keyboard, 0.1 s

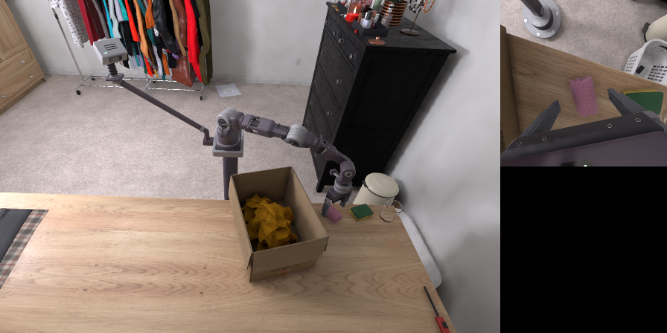R 440 974 744, 3 100 -2, 86 -2 50, 108. Camera 1038, 3 69 72, 100 -4 0

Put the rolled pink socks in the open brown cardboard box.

> a1 f11 x3
